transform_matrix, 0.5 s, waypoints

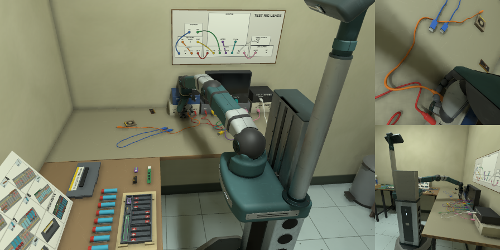R 195 -683 835, -57 -17 -80, 82 -2 -58, 0, tips 17 35 106, 19 55 108, 7 45 62. Base. Camera 380 765 1633, -10 -85 -51, -99 11 2
matrix: -0.081 0.817 -0.571 0.195 0.985 -0.020 -0.169 -0.683 -0.150 -0.576 -0.804 0.835; gripper: 0.000; thumb: 0.017 0.035 0.106; index: 0.019 0.055 0.108; middle: 0.007 0.045 0.062
base: 0.000 0.000 0.000

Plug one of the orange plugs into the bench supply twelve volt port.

matrix: -0.082 0.817 -0.571 0.196 0.985 -0.021 -0.172 -0.685 -0.152 -0.576 -0.803 0.831; thumb: 0.019 0.042 0.103; index: 0.020 0.047 0.103
